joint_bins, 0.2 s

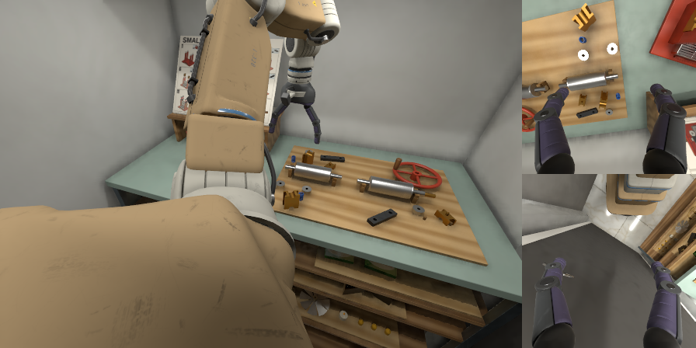R joints 161 17 -127 96 -77 61 65, 347 -215 298, 0 0 -100, 0 100 0, 126, tips 0 -74 146, 0 74 147. L joints -8 132 -24 72 -68 50 39, 244 672 177, -1 0 -100, -79 61 0, 125, tips 0 72 146, 0 -70 146. Torso joints 395. Base. Head 80 36. Camera 46 88 479, 14 79 -59, 99 -17 0

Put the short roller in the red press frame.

128 128 128 128 128 128 128 255 128 128 128 128 128 128 97 119 155 120 136 121 159 255 128 128 128 128 128 128 128 128 128 128 128 128
